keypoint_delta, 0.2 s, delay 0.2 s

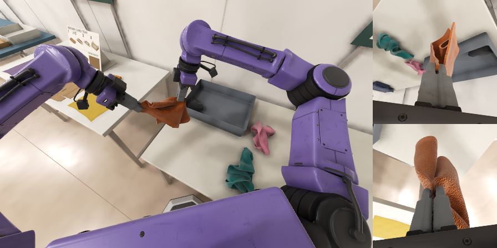R -24 352 386, -24 97 -5, 19 0 -98, 6. L -171 332 311, 56 82 11, -20 0 98, 3. Base. Head -11 54. Camera 1489, 0 81 58, 100 0 0

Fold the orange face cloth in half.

R517501501476493517484493477 L528455502461523487459523496 B500500500 E501500
